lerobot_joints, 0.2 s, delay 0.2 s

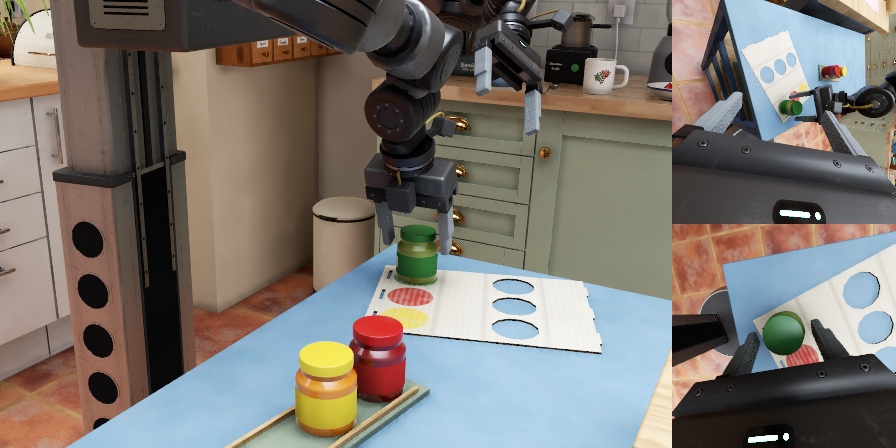R joints 76 26 -106 113 -53 -19 84, 418 -75 61, 3 34 -94, 100 -10 0, 72. L joints 62 42 -62 114 -61 -5 123, 503 94 223, 16 -71 -69, -53 -65 55, 110. Torso joints 805. Base. Camera 655 -999 396, -34 89 -31, 93 36 1
{"right_j1.pos": 76.1, "right_j2.pos": 25.7, "right_j3.pos": -106.5, "right_j4.pos": 112.8, "right_j5.pos": -52.5, "right_j6.pos": -19.4, "right_j7.pos": 84.3, "right_grip.pos": 66, "left_j1.pos": 62.1, "left_j2.pos": 41.6, "left_j3.pos": -61.6, "left_j4.pos": 114.5, "left_j5.pos": -60.6, "left_j6.pos": -4.9, "left_j7.pos": 123.1, "left_grip.pos": 100, "t1.pos": 804.9, "forward.pos": 0.0, "left.pos": 0.0, "turn_left.pos": 0.0}

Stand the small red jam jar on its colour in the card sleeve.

{"right_j1.pos": 85.1, "right_j2.pos": 34.4, "right_j3.pos": -103.1, "right_j4.pos": 121.7, "right_j5.pos": -58.0, "right_j6.pos": -11.6, "right_j7.pos": 88.0, "right_grip.pos": 73, "left_j1.pos": 62.2, "left_j2.pos": 41.5, "left_j3.pos": -61.6, "left_j4.pos": 114.5, "left_j5.pos": -60.6, "left_j6.pos": -5.0, "left_j7.pos": 123.2, "left_grip.pos": 100, "t1.pos": 804.9, "forward.pos": 0.1, "left.pos": 0.0, "turn_left.pos": 0.0}
